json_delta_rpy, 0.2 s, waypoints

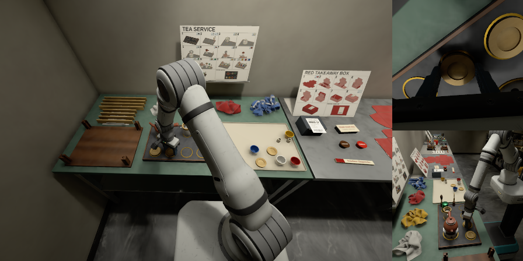R 474 307 37, -1 0 -100, 50 86 -1, 56. Base. Camera 0 152 806, 63 1 -78, 2 -100 0

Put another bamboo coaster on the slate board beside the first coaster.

{"arm": {"position": {"x": 0.3, "y": -0.9, "z": -2.5}, "rotation": {"roll": -0.2, "pitch": -0.1, "yaw": 0.2}, "grip": 0.62}, "base": {"forward": 0.7, "left": 0.0, "turn_left": 0.0}}
